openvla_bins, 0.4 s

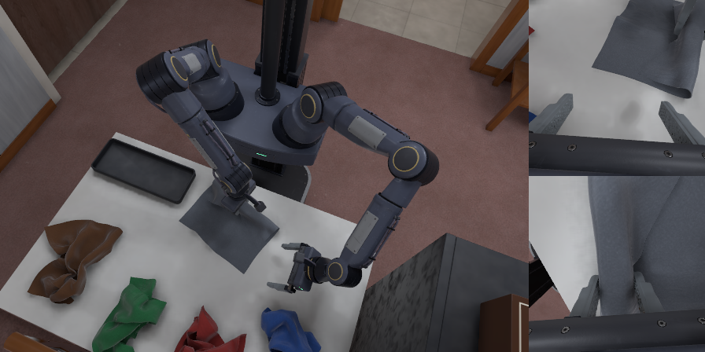R -76 94 1207, 0 41 91, -59 74 -33, 41. L 43 260 1093, -69 9 72, 36 -81 45, 110. Base. Camera 1940, 5 -47 -88

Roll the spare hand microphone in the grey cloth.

134 119 133 93 107 143 71 128 128 128 128 128 128 255 128 128 128
